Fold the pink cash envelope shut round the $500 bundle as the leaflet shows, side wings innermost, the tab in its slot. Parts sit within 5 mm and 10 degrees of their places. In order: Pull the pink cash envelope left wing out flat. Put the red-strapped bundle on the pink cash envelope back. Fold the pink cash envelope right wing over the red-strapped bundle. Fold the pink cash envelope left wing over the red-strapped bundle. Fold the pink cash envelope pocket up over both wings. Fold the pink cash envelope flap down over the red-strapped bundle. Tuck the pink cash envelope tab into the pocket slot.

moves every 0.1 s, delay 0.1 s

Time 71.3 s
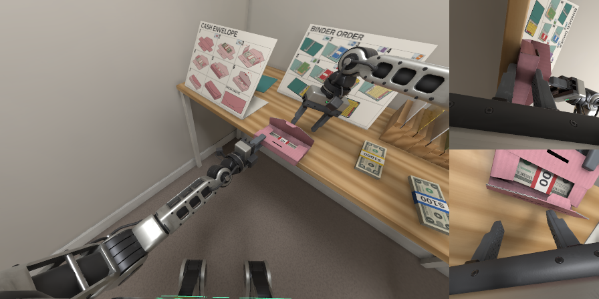C549 R568591352477597504405477520065e608532283 L537602350572499569499400499024e446598261

R485514485500500499500
R488512488
R493509493
R495506496
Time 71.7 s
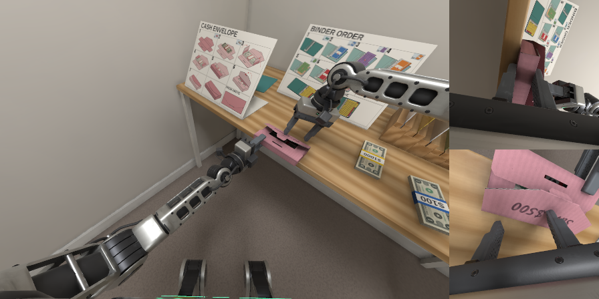C549 R563596347478598505405478520065e609533282 L537602350572499569499400499024e446598261

R495504495
R495502496
R498501498
hold
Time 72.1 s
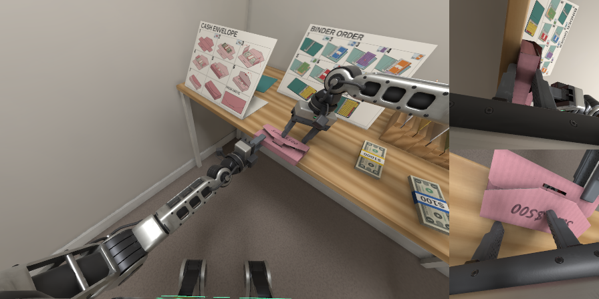C549 R561598345478598505405478520065e610534281 L537602350572499569499400499024e446598261

hold
R500501500
R499502499
R499503499
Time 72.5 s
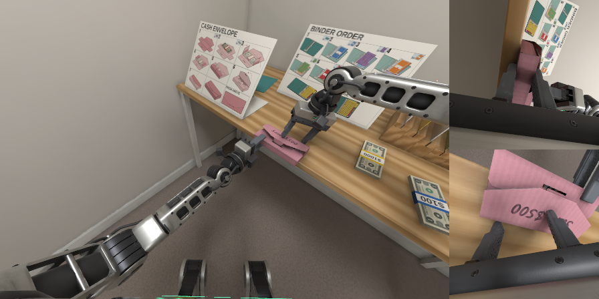C549 R561598345478598505405478520065e610534281 L537602350572499569499400499024e446598261

R500504500
hold
hold
R500500500
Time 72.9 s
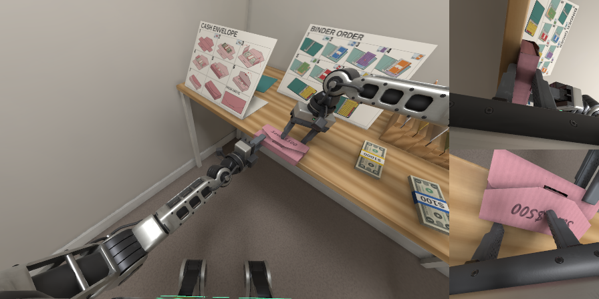C549 R561599345478597505405478520065e609535281 L537602350572499569499400499024e446598261

hold
R500500500500499500500
R499500498500493499500
R498501496500487497500
R497502495500485496500
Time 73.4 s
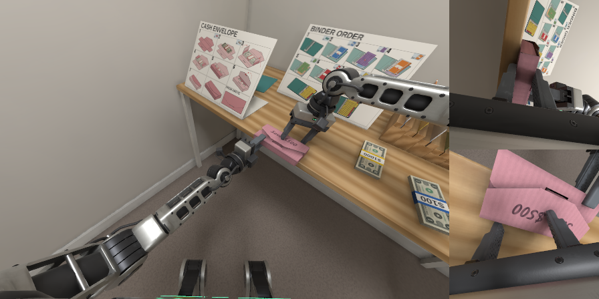C549 R560599345479598503403479513065e609535282 L537602350572499569499400499024e446598261

R498502495499485496500
R499502497499490497500
R499503498500495498500
hold
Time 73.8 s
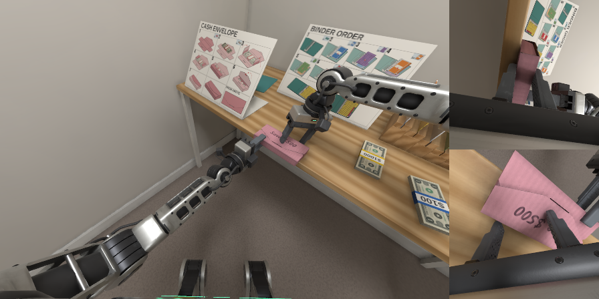C549 R560600343484599499401484496065e607535283 L537602350572499569499400499024e446598261

R500503499
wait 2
R500498500
R500494500
R500494500
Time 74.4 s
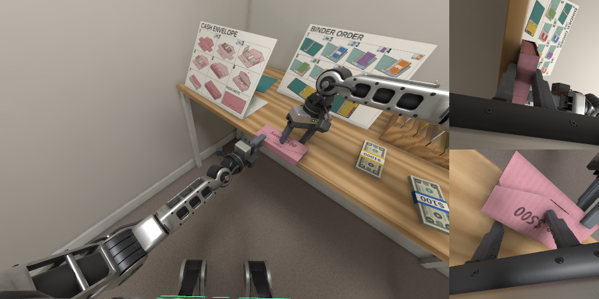C549 R560599343484599499401484495065e607534284 L537602350572499569499400499024e446598261

hold
hold
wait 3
R500499501
hold
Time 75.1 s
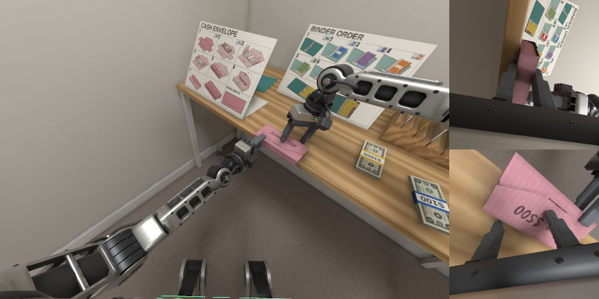C549 R560598343484599499401484495065e608534283 L537602350572499569499400499024e446598261

hold
hold
R501491500499507498500
R499483500499515497460 L500500500500500500516
R488482498499524496460
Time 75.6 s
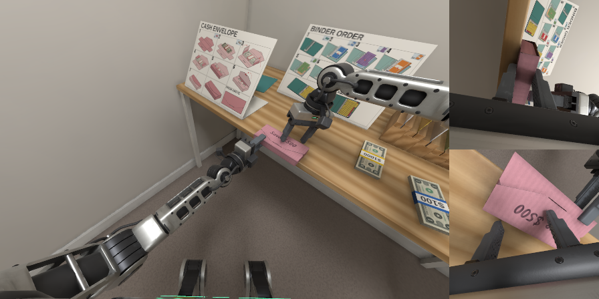C549 R560596343485599499401485499065e607533284 L537602350572499569499400499024e446598261

R478487495498530495460 L499500499
R470495491497533494468e486491513 L491500492
R468502486497533494500 L481500484500500500540
R469510483498533495500 L474497483500500500540
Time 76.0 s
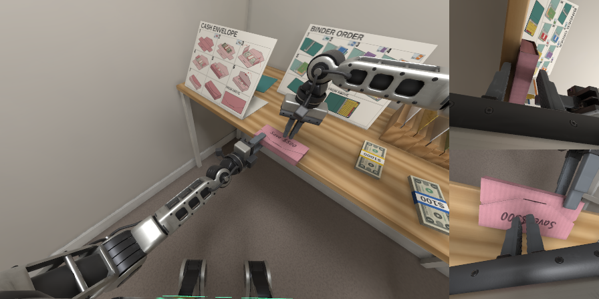C549 R551591341493600501409493540000e604529287 L535602349572499569499400499040e445599259

R473517483498530495500 L470493488500500500520
R483525490499518497500 L468488495
R494528497 L468486501
R503520502 L470484506
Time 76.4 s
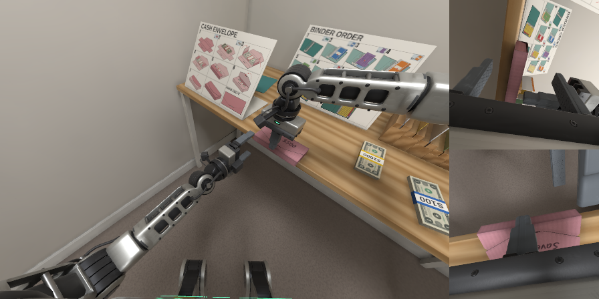C549 R540598335501600500431500573000e597532292 L522599344572499570499400500090e435601252

R507508506 L472483510
R510502510 L478484511
R513500513 L484487511
R516500515 L491493506
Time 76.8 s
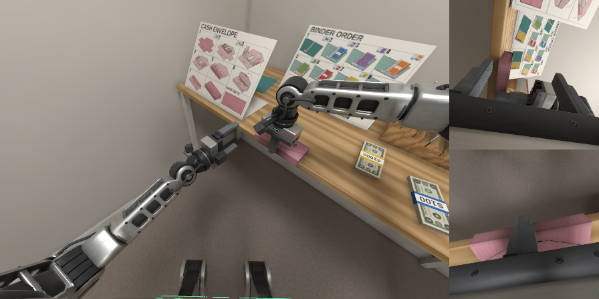C549 R543604337500600500432500573000e597534292 L510592348572499569499400500090e425598254

R517500516 L497497502
R518500516
R517499516
R514499513500501500500
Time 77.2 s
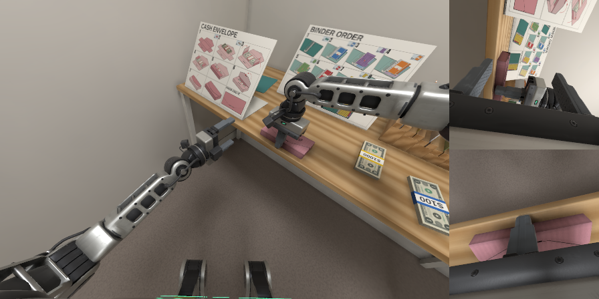C549 R550604344500600500431500573000e597534292 L508590349572499569499400500090e423597255

R509499509
R501496501
R494489494500500500540
R494475492501500500540
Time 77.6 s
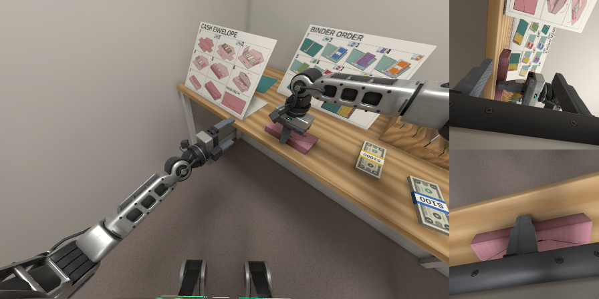C549 R554603347500600500432500573000e597534292 L508590349572499569499400500090e423597255

R497462491500500500540e507479496 Le500501500
R501456487500500500540
R504458482500500500540
R508461478499500500514
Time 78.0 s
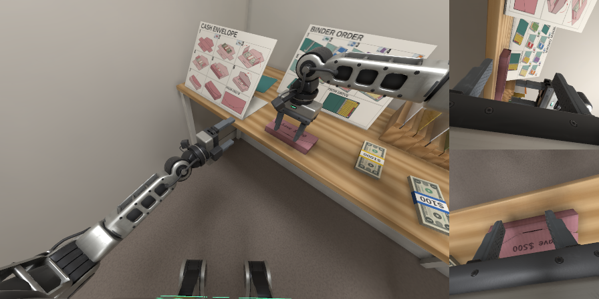C549 R552588343500600500432500573076e601526289 L508590349572499569499400499090e423597255

R509464475
R509472476
R508481480
R505490489
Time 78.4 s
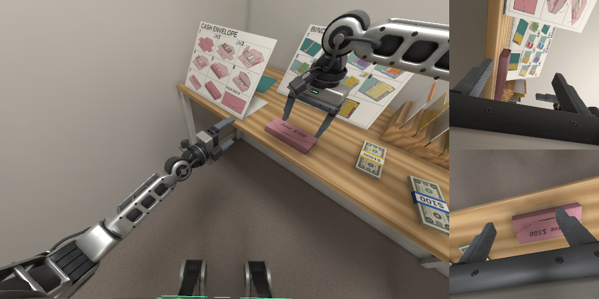C549 R556573333500600500432500573090e608521283 L508590349572499569499400499090e423597256

hold
R500500500
hold
hold
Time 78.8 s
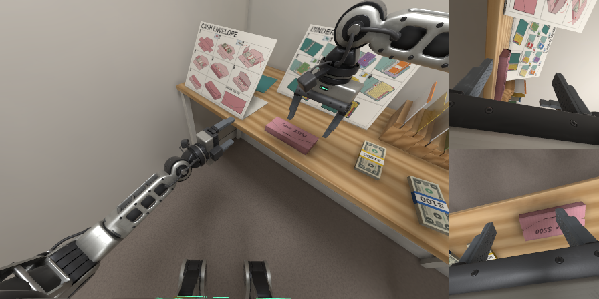C549 R557570330500600500432500573090e610520281 L508590349572499569499400500090e423597255

hold
hold
hold
hold
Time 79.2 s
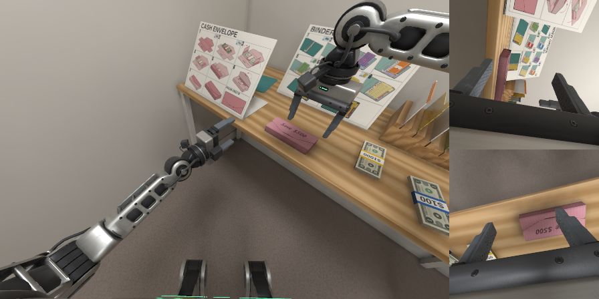C549 R557570330500600500432500573090e610520281 L508590349572499569499400500090e423597255

hold
hold
hold
hold
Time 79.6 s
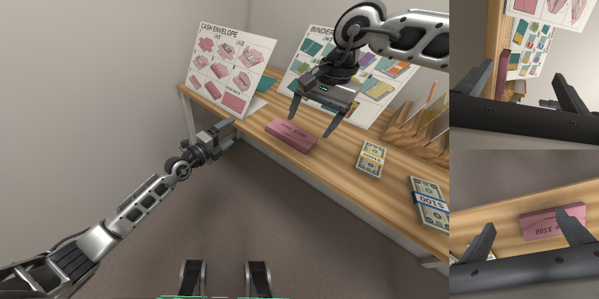C549 R557570330500600500432500573090e609520281 L508590349572499569499400500090e423597255

done
